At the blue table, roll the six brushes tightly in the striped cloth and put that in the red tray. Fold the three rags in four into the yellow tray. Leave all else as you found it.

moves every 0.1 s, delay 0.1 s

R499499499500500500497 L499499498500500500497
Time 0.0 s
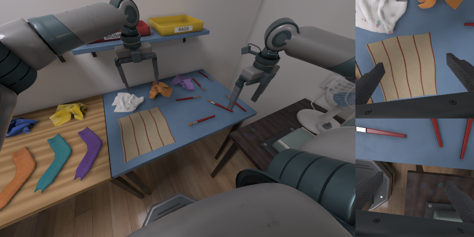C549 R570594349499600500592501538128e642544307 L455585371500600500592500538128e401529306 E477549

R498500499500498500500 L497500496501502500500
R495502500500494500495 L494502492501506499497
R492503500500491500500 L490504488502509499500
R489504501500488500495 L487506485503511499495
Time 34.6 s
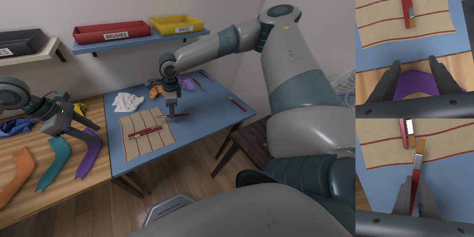C549 R487618351500600500488500599013e570525356 L410611318532594513538500408059e338557242 E477549

R454499476500487501500
R457499477500489501500
R459501478500490500500e453501500
R460506479500491500500e453504499
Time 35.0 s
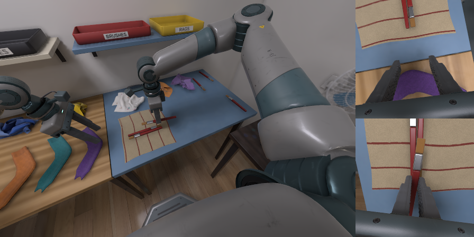C549 R470618343500600500472500596013e552525358 L411611318532594513538500408059e338557242 E477549

R461513480500492500500e452509498
R466520482500494501500e460515499
R473523485500495501500
R485519491
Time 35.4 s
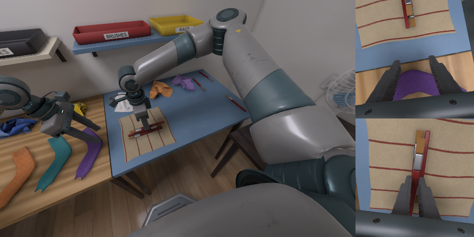C549 R457623336501600500463500593013e535527358 L411611318532594513538500408059e338557242 E477549

R494513496
R500508499
R501506499
R501505499
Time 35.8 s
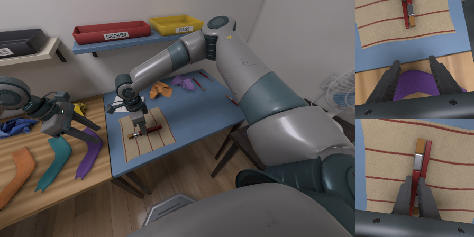C549 R454628335500600500462500592013e530532358 L411611318532594513538500408059e338557242 E477549

R501503500
R501501500
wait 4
R503499500
hold
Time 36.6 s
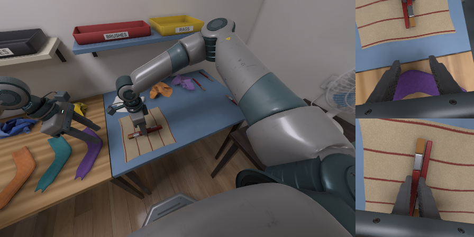C549 R454630335500600500462500592013e529533358 L411611318532594513538500408059e338557242 E477549

hold
hold
hold
R501500499500500500511
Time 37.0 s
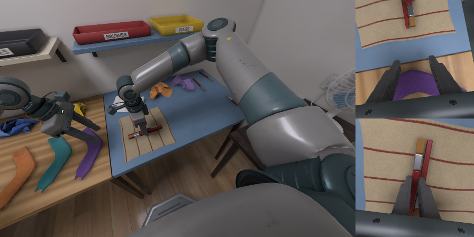C549 R454630335500600500462500592013e530533358 L411611318532594513538500408059e338557242 E477549

hold
hold
R501499500
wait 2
R504482501500500500504
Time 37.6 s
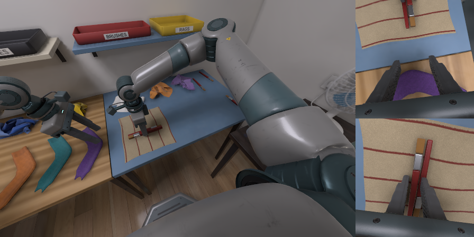C549 R454630335500600500462500592024e530533358 L411611318532594513538500408059e338557242 E477549

R507467502500500500505
R511467505501501501500e516479498
R515480506500502501500
R520490511500504501500
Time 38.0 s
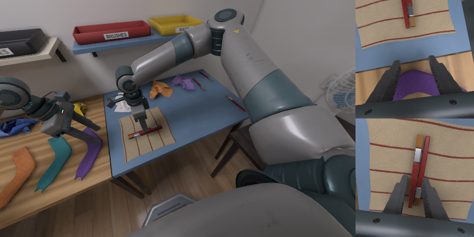C549 R456621336500600500462499593029e533528357 L411611318532594513538500408059e338557242 E477549

R524493516499506502503
R528494520500508502500
R531494523500510503500
R534494526500512504500e546499500
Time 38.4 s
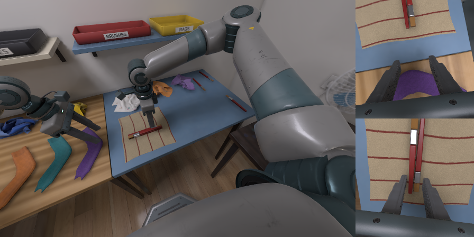C549 R465618342497600500470499595032e544526358 L411611318532594513538500408059e338557242 E477549

R536495529500513504500
R538495532500515505500
R540496535500516505503
R542496537499517505500
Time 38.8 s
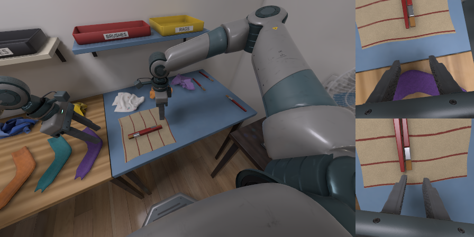C549 R478616353491600501487498599033e562526358 L411611318532594513538500408059e338557242 E477549

R542497537500517505500e551507490
R541497538500518505500
R541497539500518505500
R540497540500518505500
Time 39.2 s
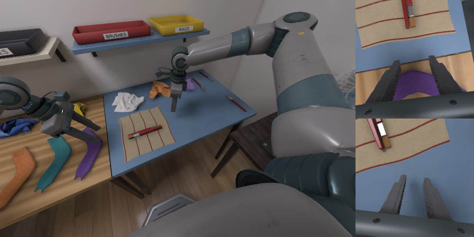C549 R492616367485599503509499600035e582529354 L410611318532594513538500408059e338557242 E477549

R540498540501518505500
R537498540501518505500e532508487
R535498539502517505503e527506488
R532498538502516504500
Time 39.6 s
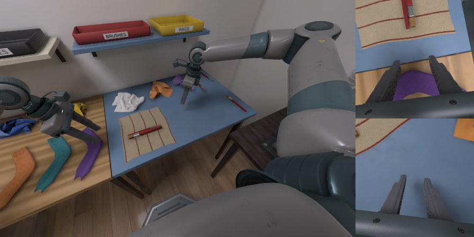C549 R506615382480598507531500595035e597533349 L410611318532594513538500408059e338557242 E477549

R530498536502516504500
R527500537502516504500
R525501538503516504500
R524502541503516503500
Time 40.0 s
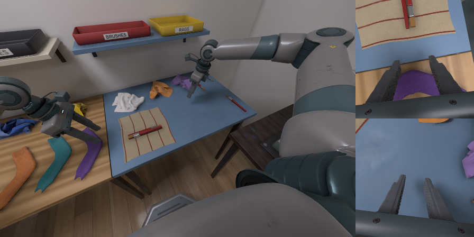C549 R517615396476596513549500587038e605536345 L410611318532594513538500408059e338557242 E477549

R523503544504516503500e502503499
R521504547505517504500
R520505548506517504500
R519506549506518504500
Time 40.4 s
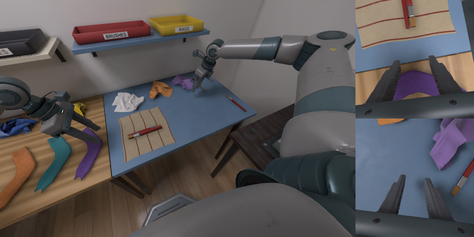C549 R525617412475594522566500575038e607537344 L410611318532594513538500408059e338557242 E477549

R518507549506517504500
R517507547505516504500
R516507544505515504500
R514506540505515503500e487507508
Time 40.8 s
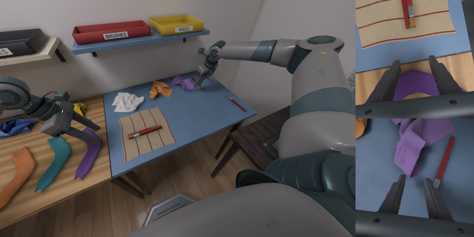C549 R532620430476592533580500559038e605541346 L410611318532594513538500408059e338557242 E477549

R512505535505513503500e486503508
R509503530504511502500e486503507
R508503523504508502500
R505501514
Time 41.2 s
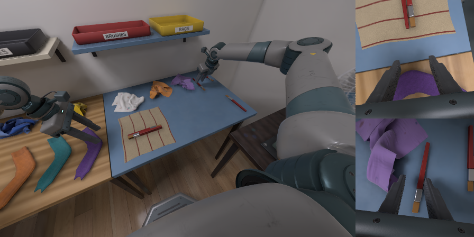C549 R536622443479589540589500546038e601542348 L410611318532594513538500408059e338557242 E477549

hold
R501498500500501500500
hold
hold
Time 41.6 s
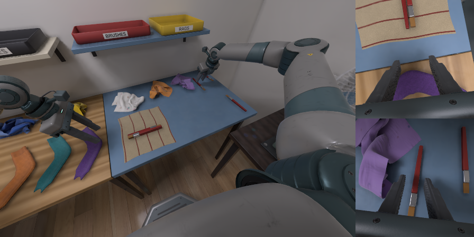C549 R537622445479588542590500543038e599543349 L410611318532594513538500408059e338557242 E477549

R500503500
R500507502
R500511503
R500513504501501500497
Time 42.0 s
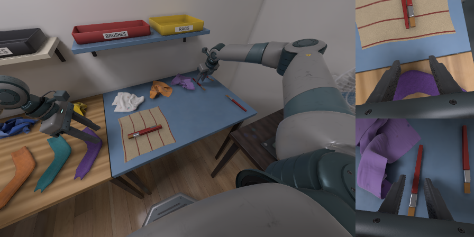C549 R537624446480588542590500543038e599544349 L410611318532594513538500408059e338557242 E477549

R500514504
R501514504
R501511503500501500500
R500509502
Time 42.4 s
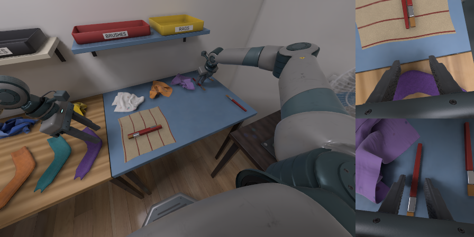C549 R538629448480588543591500542038e597547350 L410611318532594513538500408059e338557242 E477549

R499504501500501500497
hold
hold
hold
hold
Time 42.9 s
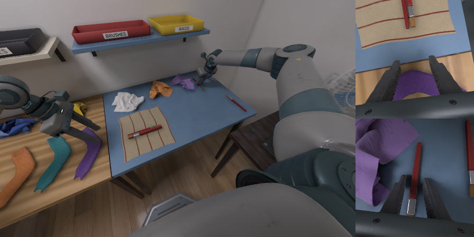C549 R538631448481588543591500541035e596548351 L410611318532594513538500408059e338557242 E477549

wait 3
R500499499
hold
hold
R499499499500500500495
hold
hold
R500499499500500500495
hold
